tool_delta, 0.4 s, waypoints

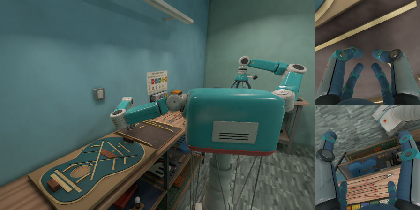R 610 210 1063, 0 100 0, -99 0 14, 126, tips 0 -73 123, 72 0 123, 0 72 123, -72 0 123. L -230 489 1053, 0 100 -1, -97 0 23, 27, tips 0 20 123, 20 0 123, 0 -20 123, -20 0 123. Base. Camera 556, 0 28 96, 100 2 0

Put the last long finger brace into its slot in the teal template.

R500500500500500500500 L371438503500498476499t500500500i500500500m500500500r501500500 B500500500
